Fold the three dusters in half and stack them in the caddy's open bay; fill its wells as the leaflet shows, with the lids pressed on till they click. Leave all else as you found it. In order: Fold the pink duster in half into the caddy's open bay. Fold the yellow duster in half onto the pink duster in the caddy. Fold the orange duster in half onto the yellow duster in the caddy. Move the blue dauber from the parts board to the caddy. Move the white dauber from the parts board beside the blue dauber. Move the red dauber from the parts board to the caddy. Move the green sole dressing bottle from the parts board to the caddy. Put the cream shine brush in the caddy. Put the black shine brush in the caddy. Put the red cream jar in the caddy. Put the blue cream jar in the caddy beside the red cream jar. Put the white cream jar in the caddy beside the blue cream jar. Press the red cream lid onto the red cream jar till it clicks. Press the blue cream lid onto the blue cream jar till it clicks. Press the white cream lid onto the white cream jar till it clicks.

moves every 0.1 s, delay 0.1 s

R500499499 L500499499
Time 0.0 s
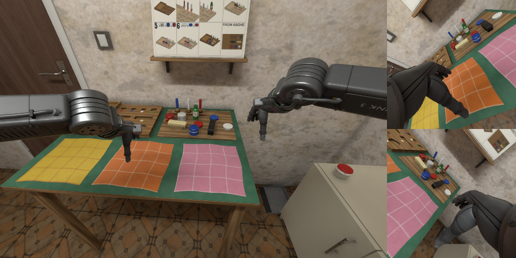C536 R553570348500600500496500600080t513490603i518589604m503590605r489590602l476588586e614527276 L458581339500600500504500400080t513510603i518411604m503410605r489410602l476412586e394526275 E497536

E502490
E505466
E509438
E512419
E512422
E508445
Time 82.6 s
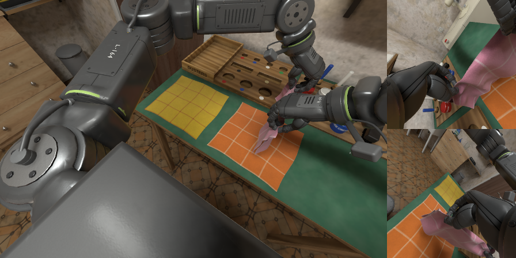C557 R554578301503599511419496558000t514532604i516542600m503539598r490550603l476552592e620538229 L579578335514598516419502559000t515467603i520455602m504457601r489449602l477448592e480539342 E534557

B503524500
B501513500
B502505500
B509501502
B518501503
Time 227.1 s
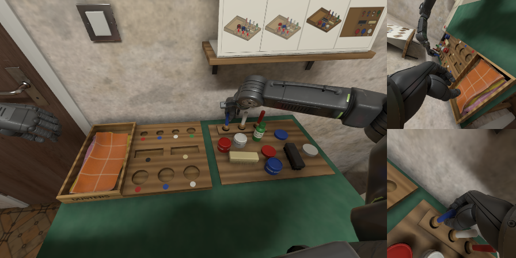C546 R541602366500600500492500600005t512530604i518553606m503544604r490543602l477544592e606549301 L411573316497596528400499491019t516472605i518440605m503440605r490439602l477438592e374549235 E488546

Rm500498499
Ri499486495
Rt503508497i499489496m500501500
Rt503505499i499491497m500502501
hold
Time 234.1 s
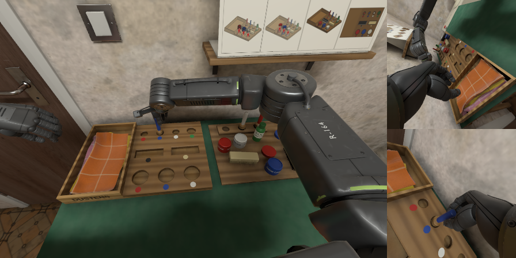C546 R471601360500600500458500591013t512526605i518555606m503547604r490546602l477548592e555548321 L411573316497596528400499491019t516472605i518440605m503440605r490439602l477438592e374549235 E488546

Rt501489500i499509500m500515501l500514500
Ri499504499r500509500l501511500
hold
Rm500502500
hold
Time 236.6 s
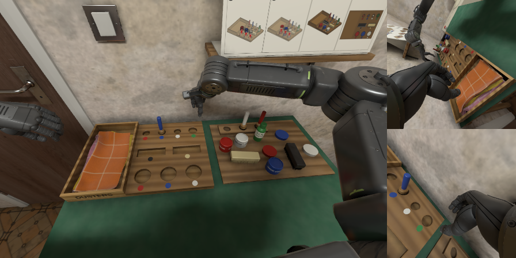C545 R509588363501600500470500595040t513513605i518566605m503565605r490566602l477568592e588544315 L412573317497596528400499491019t516472605i518440605m503440605r490439602l477438592e375549238 E488546

hold
R499502501 B500500500
R500503498500501499500
R502504495500501500500
R502506492
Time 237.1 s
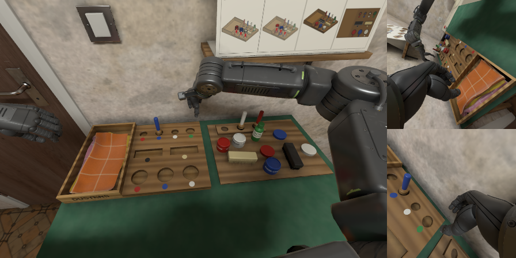C546 R506589362500600500470500595040t513513605i518566605m503565605r490566602l477568592e585544315 L411574317497596528400500491019t516472605i518440605m503440605r490439602l477438592e374549236 E488546

hold
hold
hold
hold
R504505498500502500500
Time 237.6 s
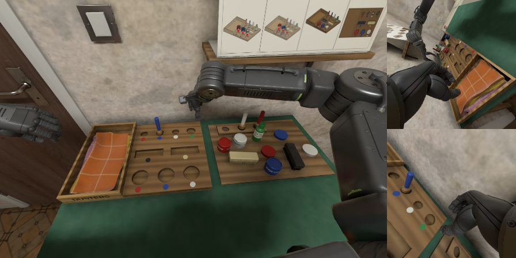C546 R506591360500600500470500595040t513513605i518566605m503565605r490566602l477568592e586544314 L411574316497596528400499491019t516472605i518440605m503440605r490439602l477438592e374549235 E488546

R508511496500504500500
R516516495500506500500
R523519496500507500500
R530517501500508500500
R533513505500508500500
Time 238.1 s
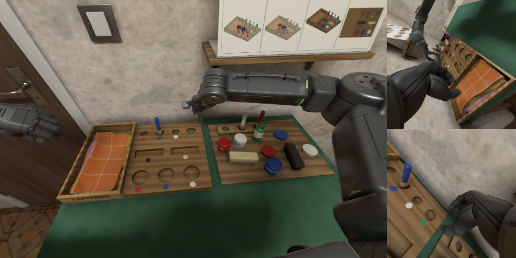C546 R511596359500600500476500597040t513513605i518566605m503565605r490566602l477568592e591548312 L411574316497596528400499491019t516472605i518440605m503440605r490439602l477438592e374549235 E488546

R535509509500507500500
R535507511500507500500
R535506511500506500500e519502488
R535506511500506500500e518501488
R536505510501505500500e518500487
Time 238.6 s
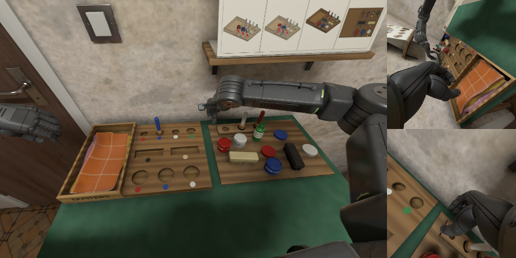C546 R524600362500600500486500599040t513513605i518566605m503565605r490566602l477568592e597550308 L411574316497596528400499491019t516472605i518440605m503440605r490439602l477438592e374549235 E488546

R537504509501504500500
R537502507500503500500
R537502506
R537502505
R537502504
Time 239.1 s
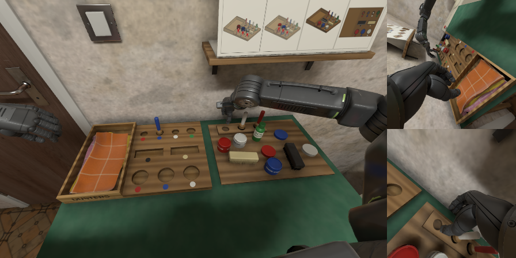C546 R540602366500600500491500600040t513513605i518566605m503565605r490566602l477568592e607550300 L411573316497596528400499491019t516472605i518440605m503440605r490439602l477438592e374549235 E488546

R537501503
R536501503
R531500502
R524500502
hold
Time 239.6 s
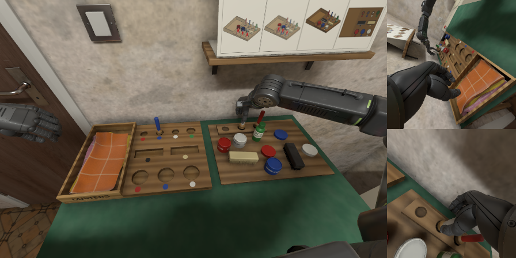C546 R555602367500600500491500600040t513513605i518566605m503565605r490566602l477568592e614551292 L411573316497596528400499491019t516472605i518440605m503440605r490439602l477438592e374549235 E488546

R506500500 L500500499
hold
hold
hold
hold
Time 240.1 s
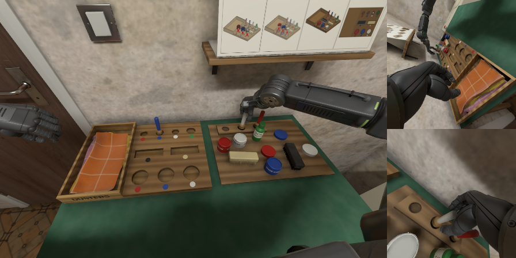C546 R557603368500600500491500600040t513513605i518566605m503565605r490566602l477568592e614551292 L411574316497596528400499491019t516472605i518440605m503440605r490439602l477438592e374549235 E488546

hold
hold
R499499500
hold
hold
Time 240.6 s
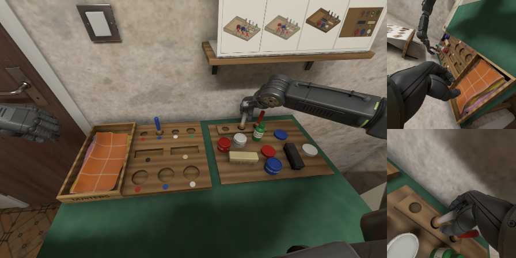C546 R557603368500600500491500600040t513513605i518566605m503565605r490566602l477568592e614551292 L411574316497596528400499491019t516472605i518440605m503440605r490439602l477438592e374549235 E488546

hold
R501499499
hold
Rt500504499i500497500m500497500r500497500
Rt500506499i500495500m500495500r500495500l500498499
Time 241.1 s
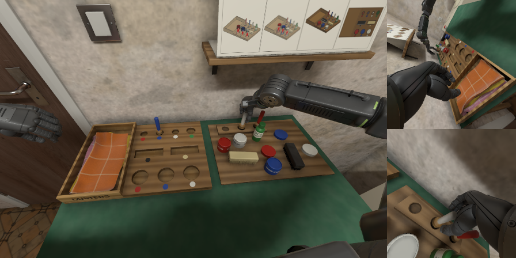C546 R557602368500600500491500600040t513513605i518566605m503565605r490566602l477568592e614551292 L411574316497596528400499491019t516472605i518440605m503440605r490439602l477438592e374549235 E488546

Rm500495500r500495500
Rt500504500i500496500m500495500r500494500l500497500
Rt500503500i500496500m500495500r500494500l500495500
Rt500503500i500496500m500495500r500494500l500495500
Rt500503500i500496500m500495500r500494500l500496500
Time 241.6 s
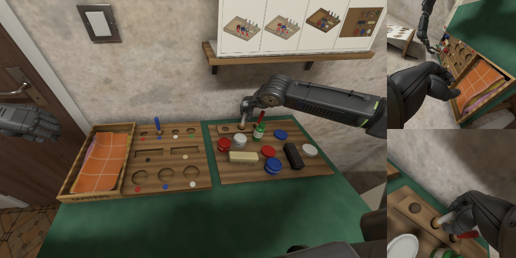C546 R557602368500600500491500600026t513519604i517559605m503558605r490557603l477563592e614551292 L411574316497596528400499491019t516472605i518440605m503440605r490439602l477438592e374549235 E488546

Rt500503500i500496500m500495500r500494500l500495500
Rt499503500i500496500m500495500r500494500l500495500
Rt499504500i500496500m500494500r500494500l500495500
Rt500504500i500496500m500494500r500494500l500495500
Rt500504500i500496500m500494500r500494499l500495500
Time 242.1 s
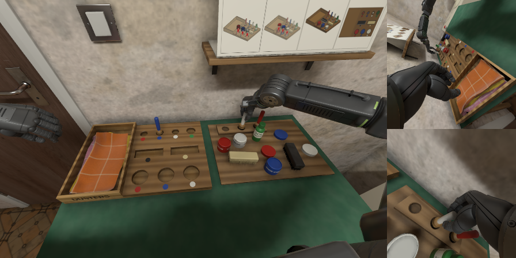C546 R557602368500600500491500600017t513523604i517554605m503551606r490549603l477557592e614551292 L411574316497596528400499491019t516472605i518440605m503440605r490439602l477438592e374549235 E488546

Rt500504500i500496500m500494499r500494499l500495500
Rt500499500i500495500m500494499l500495500
Rt500503499i500499499m500499499r500499500l500493500
Rt501510497i500497498m500499499
Rt501517495i500495498
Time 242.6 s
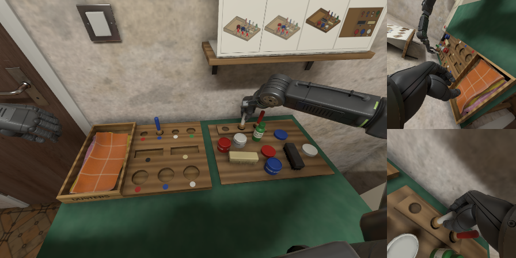C546 R557602368500600500491500600010t513524605i518549605m503544605r490542602l477549592e614551292 L411574316497596528400499491019t516472605i518440605m503440605r490439602l477438592e374549235 E488546

Ri500493498m501497499
Ri499491497m501496498l500499500
Rt501507498i499491497r500499500l500499500
Rm500496498
Rm500497499
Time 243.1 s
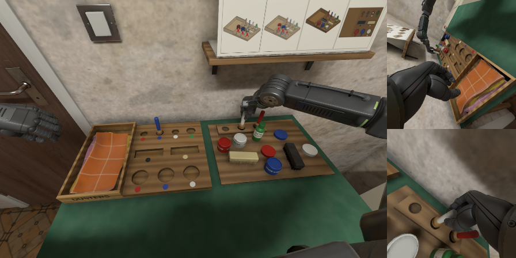C546 R557602368500600500491500600007t513528604i518552605m504545605r489543602l477545592e614551292 L411574316497596528400499491019t516472605i518440605m503440605r490439602l477438592e374549235 E488546

Rt500509497
hold
hold
R499490497t501510497
R497481494501500500500
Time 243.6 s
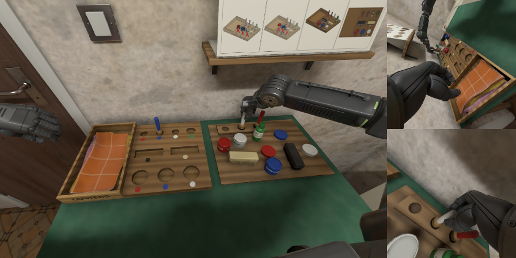C546 R557602368500600500491500600007t513528604i518551605m503545605r490542602l477544592e614551292 L411574316497596528400499491019t516472605i518440605m503440605r490439602l477438592e374549235 E488546

R490476484t501511497
R480479474501499500500e500491499
R467486475500497500500t501512496i499491497m500496498l500499500
R456492482500495500500t501513496i499490497
R449497490499495500500
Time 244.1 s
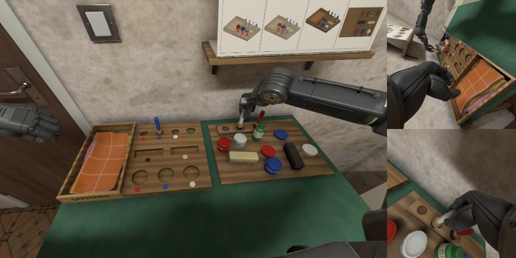C546 R551595362500600501490499600007t513528604i518551605m503545605r490542602l477544592e614549291 L411573316497596528400499491019t516472605i518440605m503440605r490439602l477438592e374549235 E488546

R447499493500494500500i500489497
R447500493500494500500i500489496
R447499493500494500500e467495528
R447498493500494500500e463495528
R447498494500494500500t501511497i499491497m501497499e462493526
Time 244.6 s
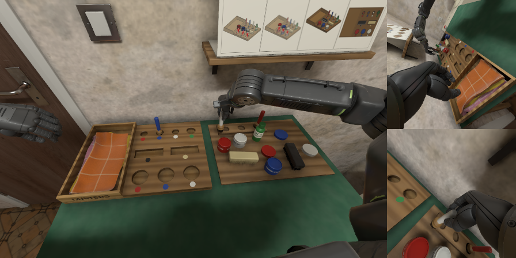C546 R527594358500600500482500598006t513528604i518551605m503544605r490542602l477543592e600547305 L411574316497596528400499491019t516472605i518440605m503440605r490439602l477438592e374549235 E488546

R446499493500494500500t501509497i499492497m501498499e461493524
R447499494500495501500e457487522
R447499493500495501500e455488520
R448499496500494501500t501510497e455493518
R449501502500494500500t502511496i499491497e455498516
